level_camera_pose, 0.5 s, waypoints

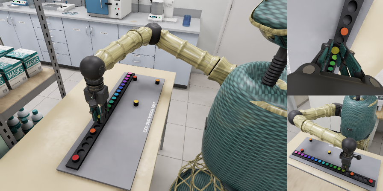R -165 544 571, 1 100 1, -97 1 25, 22. Camera 1486, 3 60 80, 100 -4 0
R459636393501600501403501525022

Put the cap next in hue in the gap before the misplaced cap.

R454641389500600501403500525000
